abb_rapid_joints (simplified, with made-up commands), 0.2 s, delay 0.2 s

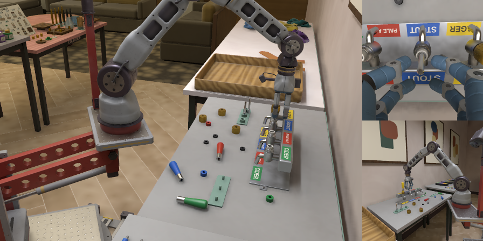R joints 24 34 92 -2 54 -77, 856 -245 147, -1 -3 -100, 57 82 -3, 26, tips 18 -22 146, 18 19 146, -18 17 146, -18 -19 146. Torso joints 316. Base. Camera 130 -1254 700, 29 85 -45, 95 -31 2
MoveAbsJ [23.5,33.5,92.1,-2.0,54.0,-77.3], v10, fine, tool0;
g_MoveTo 25.5;
Set_thumb [18.4,-22.3,146.3];
Set_index [18.4,19.2,145.8];
Set_middle [-18.4,17.0,146.2];
Set_ring [-18.4,-18.8,145.9];
Set_torso [315.7];
Set_base [0.0,0.0,0.0];

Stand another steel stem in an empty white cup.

MoveAbsJ [23.4,32.0,92.6,-1.9,55.1,-77.3], v80, fine, tool0;
g_MoveTo 34.4;
Set_thumb [18.4,-25.7,147.3];
Set_index [18.4,25.0,146.3];
Set_middle [-18.4,24.9,146.3];
Set_ring [-18.4,-25.1,146.5];
